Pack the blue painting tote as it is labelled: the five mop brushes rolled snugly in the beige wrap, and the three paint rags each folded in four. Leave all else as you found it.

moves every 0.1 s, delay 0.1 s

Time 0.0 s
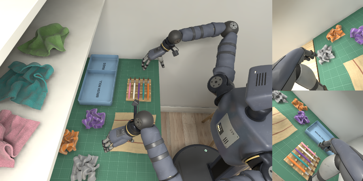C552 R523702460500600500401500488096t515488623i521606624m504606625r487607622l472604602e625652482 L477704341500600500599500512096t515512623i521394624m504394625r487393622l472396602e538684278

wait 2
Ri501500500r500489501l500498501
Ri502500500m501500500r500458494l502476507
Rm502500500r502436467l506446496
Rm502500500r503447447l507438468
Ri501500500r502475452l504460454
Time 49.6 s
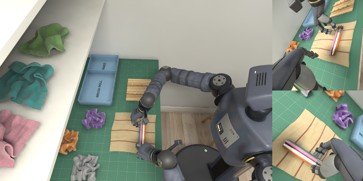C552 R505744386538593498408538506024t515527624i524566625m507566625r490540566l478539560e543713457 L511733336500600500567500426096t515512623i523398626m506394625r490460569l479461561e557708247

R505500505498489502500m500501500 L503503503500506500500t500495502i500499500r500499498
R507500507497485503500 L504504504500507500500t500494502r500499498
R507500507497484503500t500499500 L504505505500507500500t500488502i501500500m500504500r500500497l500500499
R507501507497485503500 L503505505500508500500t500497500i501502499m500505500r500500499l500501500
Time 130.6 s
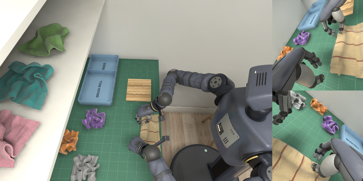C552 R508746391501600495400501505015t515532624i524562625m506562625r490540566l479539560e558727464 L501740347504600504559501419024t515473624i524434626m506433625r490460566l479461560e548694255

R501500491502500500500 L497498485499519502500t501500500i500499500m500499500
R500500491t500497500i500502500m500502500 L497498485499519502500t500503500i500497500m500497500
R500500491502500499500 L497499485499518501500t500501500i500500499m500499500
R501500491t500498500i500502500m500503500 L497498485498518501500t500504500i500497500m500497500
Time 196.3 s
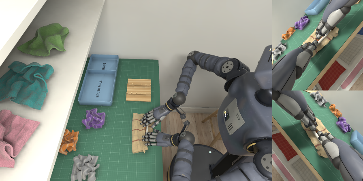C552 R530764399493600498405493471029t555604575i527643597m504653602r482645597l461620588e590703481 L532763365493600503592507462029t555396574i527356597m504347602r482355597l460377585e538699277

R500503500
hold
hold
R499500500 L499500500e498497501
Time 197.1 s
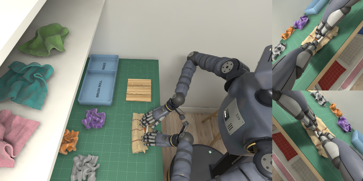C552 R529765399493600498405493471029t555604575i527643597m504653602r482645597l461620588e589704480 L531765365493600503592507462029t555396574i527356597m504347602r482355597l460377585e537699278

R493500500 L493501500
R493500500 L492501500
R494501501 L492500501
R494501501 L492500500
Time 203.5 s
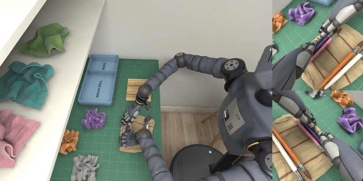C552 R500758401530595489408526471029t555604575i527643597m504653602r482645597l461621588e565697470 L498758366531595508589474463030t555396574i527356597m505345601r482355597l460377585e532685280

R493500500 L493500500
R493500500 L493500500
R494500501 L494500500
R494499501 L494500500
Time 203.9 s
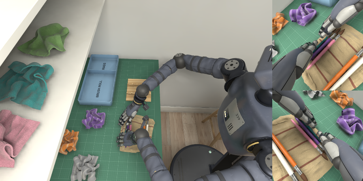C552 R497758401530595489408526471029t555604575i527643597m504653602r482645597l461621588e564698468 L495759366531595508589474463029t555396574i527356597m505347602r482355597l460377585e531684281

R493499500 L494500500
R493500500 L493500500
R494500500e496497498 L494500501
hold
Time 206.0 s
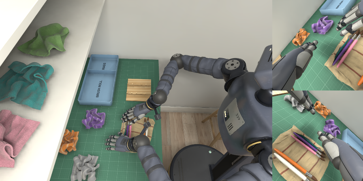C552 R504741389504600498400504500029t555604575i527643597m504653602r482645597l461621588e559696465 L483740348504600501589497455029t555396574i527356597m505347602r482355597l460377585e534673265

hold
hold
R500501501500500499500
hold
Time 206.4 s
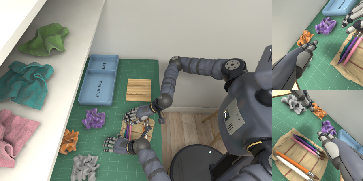C552 R505739387499600500400499504029t555604575i527643597m504653602r482645597l461621588e557697462 L481738345500600500589500454029t555396574i527356597m505347602r482355597l460377585e536671262

hold
Rt506497501i500498503m500499501
Rt521476514i499489511m501491508r500486512l499501499
Rt519446533i498480518m501476517r503444523l503473515
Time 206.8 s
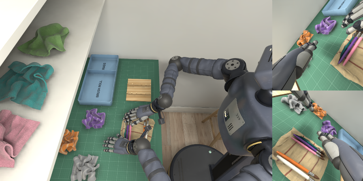C552 R506739386500600500400500505030t558602575i527642598m504653603r483645597l461621588e557697462 L481738345500600500589500454029t555396574i527356597m505347602r482355597l460377585e536671262

Rt493419545i498471521m502466520r506406500l513433507
Rt448408537i498473517m501466515r507412461l517421478
Rt443433519m501475507r505449451l513446460
Rt461465504i499491504l507482464
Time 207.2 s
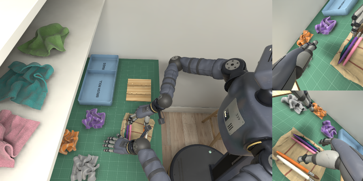C552 R506739386500600500400500504085t546514625i524612622m506615624r489544589l472545586e557697462 L481738345500600500589500454029t555396574i527356597m505347602r482355597l460377585e536671262

Rt487483497l504499484
Rt492493498r500500494l502501494
Rl501500498
Lt507505503i500503504m500501502r500501501
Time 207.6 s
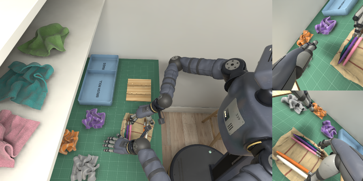C552 R506739386500600500400500504096t518489623i523606624m506607625r490540569l479539560e557697462 L481738345500600500589500454029t555396574i527356597m505347602r482355597l460377585e536671262

Lt522527517i499513513m500510509r500513511l501504504
Rr500500499 Lt518557535i498522519m501524517r503564522l505534518
Lt490583546i498529521m502540520r506598494l514572507
Lt443593535m502537514r507586459l517577476
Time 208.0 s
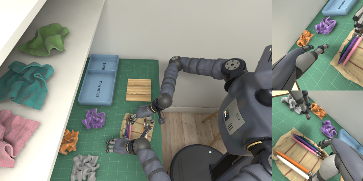C552 R506739386500600500400500504096t515488623i523606624m506607625r490540566l479539560e557697462 L481738345500600500589500454048t576431598i525372612m505363615r484393618l463396599e536671262

Lt446562518i499516508r503545452l511551459
Lt459537501i499510504r501510472l507516466
Ll504501489
Lt493507498r500500494l502499496
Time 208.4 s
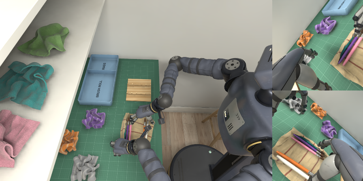C552 R506739386500600500400500504096t515488623i523606624m506607625r490540566l479539560e557697462 L481738345500600500589500454096t520508624i524393623m507394625r490460571l478462563e536671262

Ll501499497
Lr500500498l501500498
Lr500500499l500500499
Rt500501500i500497501m500498500
R501502499t500505502i500495502m500497501r500500498l500500498
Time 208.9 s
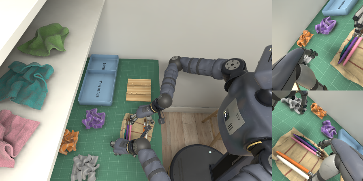C552 R506739386500600500400500504096t515488623i523606624m506607625r490540566l479539560e557697462 L481738345500600500589500454096t515513623i524394624m507394625r490460567l479462560e536671262

R502505499500501500500t500504501m500495500r499500500l501500500
R503506498t500506501i500495501m500498500r500501500
R502505498500501500500t500501500i500499500r500500501l500500501e499500499
R502505498t500503500i500497499m500496500
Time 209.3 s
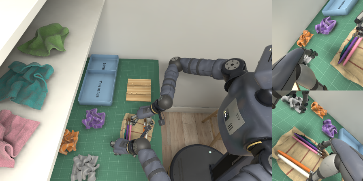C552 R507741386500600500400500505093t515493624i523600626m506602625r490540566l479539560e557698461 L481738345500600500589500454096t515512623i524394624m507394625r490460566l479461560e536671262

R502505499t500502501i500501500m500497500r500500499l500500499
R503506499500501499500t500499500i500501500m500499500r499500500l501500500
R502505499t500502500i500495500m500495500r500500501
R502505498i500496500r500500501
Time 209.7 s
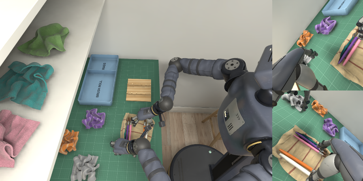C552 R507744385501600500400501507091t515495625i523601626m506600625r490540566l479539559e557699461 L481738345500600500589500454096t515512623i524394624m507394625r490460566l479461560e536671262

R502505498t500508499i500491499m500495500
R503505499500501500500t500504499i500497499m500495500
R503505499t500504500i500496500m500495500
R503505498500501500500t500506500i500495500m500495500
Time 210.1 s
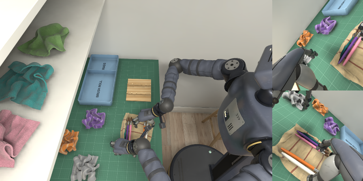C552 R508746385501600500400501508077t515501624i523592625m506593625r490540566l479539560e558700460 L481738345500600500589500454096t515512623i524394624m507394625r490460566l479461560e536671262

R502505498i500494500m500495500
R502506498m500495500
R502506498500501500500t500505500i500495500m500495500
R502505499t500505500i500495500m500495500
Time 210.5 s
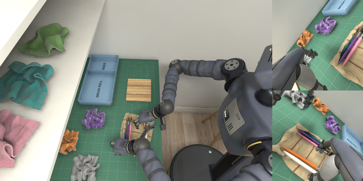C552 R509748384501600500400501508065t515506624i523586625m506587625r490540566l479539560e558702459 L481738345500600500589500454096t515512623i524394624m507394625r490460566l479461560e536671262

R502505499t500505500i500494500m500495500
R502506499500501499500t500505500i500495500m500495500
R502506499t500504500i500495500m500495500
R502508499t500504500i500496500m500495500
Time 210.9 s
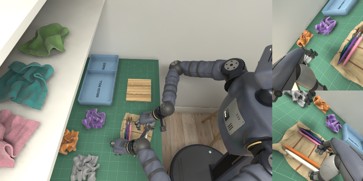C552 R510751383502600500401502510053t515512624i523580625m506581625r490540566l479539560e558703459 L481738345500600500589500454096t515512623i524394624m507394625r490460566l479461560e536671262

R501511499t500504500i501495500m500495500
R501513500t500504500m500495500
R501513500t500504500i500497500m500496500
R500509500t500504500
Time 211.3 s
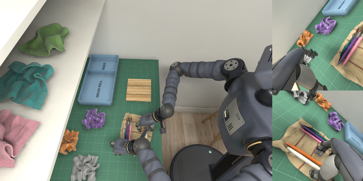C552 R511756383502600500401502510043t515517624i524574625m506575625r490540566l479539560e559705458 L481738345500600500589500454096t515512623i524394624m507394625r490460566l479461560e536671262

R500506500i500498500r500500499l500500499
R500506500t500500501i500500501l499500500
R500505500t500502500i500499500m500499500l500500499e500499501
R500503500t500501500l500500501e499498501
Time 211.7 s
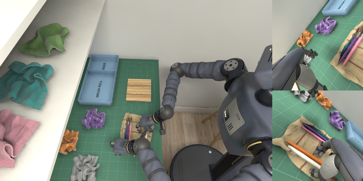C552 R511759383502600500401502510039t515519625i524573626m506573625r490540566l478539559e560707458 L481738345500600500589500454096t515512623i524394624m507394625r490460566l479461560e536671262

Rl501500500
hold
Ri500501500
Rt500506500i500495500m500494500
Rm500495500
Rt500505499i500498500m500498500r500500499l500500499
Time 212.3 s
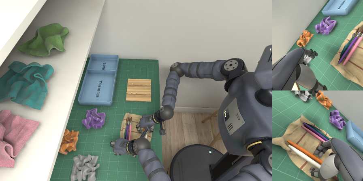C552 R511759383502600500401502510035t515521625i524572625m506572625r490540566l479539559e560706458 L481738345500600500589500454096t515512623i524394624m507394625r490460566l479461560e536671262

Rt500504500i500497500m500496500r500500501l500500501
Rt500504500i500496500m500495500l500500501
Rm500495500r500500501l500500501
Rt500504500i500495500m500496500
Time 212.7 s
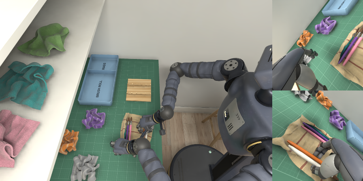C552 R511759383502600500401502510024t515528624i524567625m506566625r490540566l479539560e560706458 L481738345500600500589500454096t515512623i524394624m507394625r490460566l479461560e536671262

Rt500503499i500500499m500499499r500500499l500500499
Rt500504499r500500497l500500498
Rt500506498i500498499m500498499l501500497
Rt500505499r500500497
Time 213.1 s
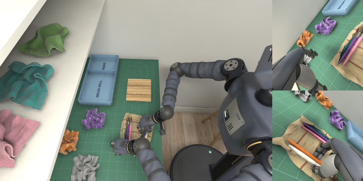C552 R511759383502600500401502510020t515529624i524565625m506564625r490540565l479539559e560706458 L481738345500600500589500454096t515512623i524394624m507394625r490460566l479461560e536671262

Rr500501498l501501498
Rt500503500m500497500r500501498l500501498
Rr500501498
hold
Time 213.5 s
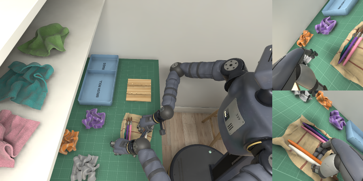C552 R511759383502600500401502510019t515530624i524564625m506563625r490541562l479540556e560706458 L481738345500600500589500454096t515512623i524394624m507394625r490460566l479461560e536671262

Rt500504499m500498499l500500499
hold
hold
hold
hold
hold
Rt501504499
hold
hold
Rt500504499
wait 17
Ri499499500
hold
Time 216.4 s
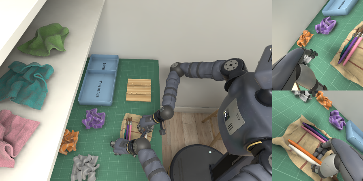C552 R511759383502600500401502510018t515530624i524564625m506563625r490541561l479540555e560706458 L481738345500600500589500454096t515512623i524394624m507394625r490460566l479461560e536671262

hold
Ri500498500
hold
hold
hold
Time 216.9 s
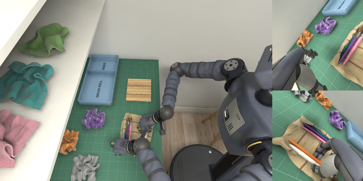C552 R511759383502600500401502510018t515530624i524564625m506563625r490541561l479540555e560706458 L481738345500600500589500454096t515512623i524394624m507394625r490460566l479461560e536671262

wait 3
R500499500
R500497500
R500496500
R500495500
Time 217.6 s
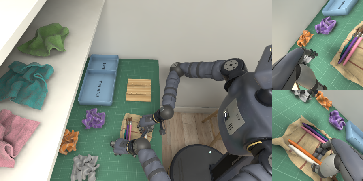C552 R511758383502600500401502510016t515532624i524563625m506562625r490541561l479540555e560706458 L481738345500600500589500454096t515512623i524394624m507394625r490460566l479461560e536671262

R500495500
R500495500i500499500
hold
Rt500498500i500501500m500501500r500499505l500499505
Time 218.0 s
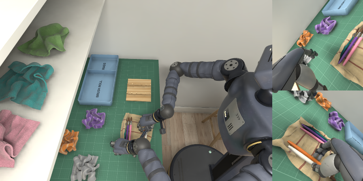C552 R511756383502600500401502510013t516534623i523562625m506561624r490541561l479540555e559705458 L481738345500600500589500454096t515512623i524394624m507394625r490460566l479461560e536671262

Rt500501500i500499500m500499500r500500503l500500503
Rr500500501l500500501
Rr500501498l501501498
Rt499498501i500500501m500501501r500500502l501500502
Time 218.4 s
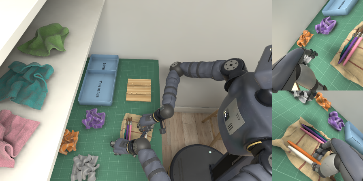C552 R511756383502600500401502510012t516534623i523561625m506561624r490541563l478540557e559705458 L481738345500600500589500454096t515512623i524394624m507394625r490460566l479461560e536671262

Ri500501500r500500502l500500502
hold
Rr500500501l500500501
hold
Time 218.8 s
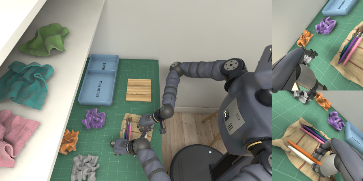C552 R511756383502600500401502510015t515532624i523562625m506562625r490541565l478540559e559705458 L481738345500600500589500454096t515512623i524394624m507394625r490460566l479461560e536671262

hold
hold
R500498499499501493500
R500496499498502486500
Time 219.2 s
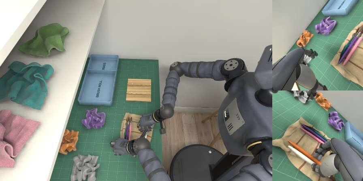C552 R511756383503600500401503510015t515532624i523562625m506562625r490541566l479539560e559705458 L481738345500600500589500454096t515512623i524394624m507394625r490460566l479461560e536671262

R500495499498502483500
R501496499498502483500
R500498500498502486500
R500500500498501490500
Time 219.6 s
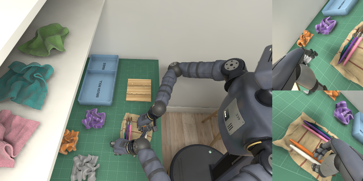C552 R512754383527596496405527513015t515532624i523562625m506562625r490541566l479539560e556703456 L481738345500600500589500454096t515512623i524394624m507394625r490460566l479461560e536671262

R501501499499500494500
R500502500
R499503500
R498503500
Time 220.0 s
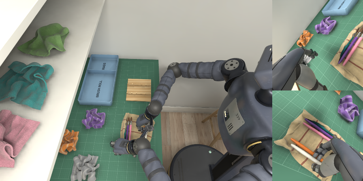C552 R512755382534594495407535513015t515532624i523562625m506562625r490541566l479539560e555703454 L481738345500600500589500454096t515512623i524394624m507394625r490460566l479461560e536671262

R497501500
R496501501e497496500
R495500500
R495500500
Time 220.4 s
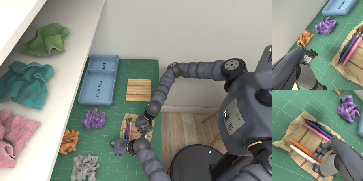C552 R510756382534594495407534513015t515532624i523562625m506562625r490541566l479539560e554703454 L481738345500600500589500454096t515512623i524394624m507394625r490460566l479461560e536672262

R495501500
R495501501
R495501500
R495501500
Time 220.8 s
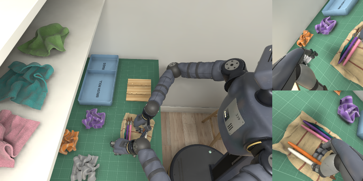C552 R508756383534594495407534513015t515532624i523562625m506562625r490541566l479539560e554702454 L481738345500600500589500454096t515512623i524394624m507394625r490460566l479461560e536672262

R495501500
R495501500
R495502500500500501500
R496502500
